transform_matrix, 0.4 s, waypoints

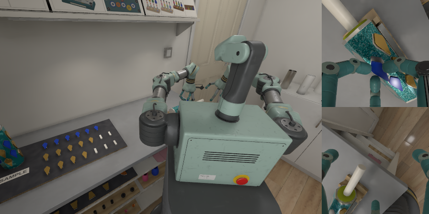R 723 -211 136, 29 24 -93, -71 -59 -38, 137, tips 0 -77 147, 66 38 147, -66 38 146. L 615 8 120, 0 0 -100, -86 -52 0, 19, tips 0 21 133, 14 -8 133, -13 -8 132. Base. Camera -335 196 659, 84 0 -54, 3 -100 5
right matrix: 0.639 -0.712 0.290 0.723 -0.769 -0.591 0.244 -0.211 -0.002 -0.379 -0.925 0.136; gripper: 0.137; thumb: 0.000 -0.077 0.147; index: 0.066 0.038 0.147; middle: -0.066 0.038 0.146
left matrix: 0.515 -0.857 0.002 0.615 -0.857 -0.515 0.001 0.008 0.001 -0.002 -1.000 0.120; gripper: 0.019; thumb: 0.000 0.021 0.133; index: 0.014 -0.008 0.133; middle: -0.013 -0.008 0.132
base: 0.000 0.000 0.000

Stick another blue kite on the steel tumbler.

right matrix: 0.639 -0.713 0.290 0.723 -0.769 -0.591 0.244 -0.211 -0.002 -0.379 -0.925 0.136; gripper: 0.138; index: 0.066 0.038 0.146; middle: -0.067 0.039 0.147
left matrix: 0.528 -0.849 -0.006 0.614 -0.849 -0.528 0.003 0.008 -0.006 0.003 -1.000 0.099; gripper: 0.005; thumb: 0.000 0.015 0.128; index: 0.011 -0.002 0.130; middle: -0.013 -0.004 0.130
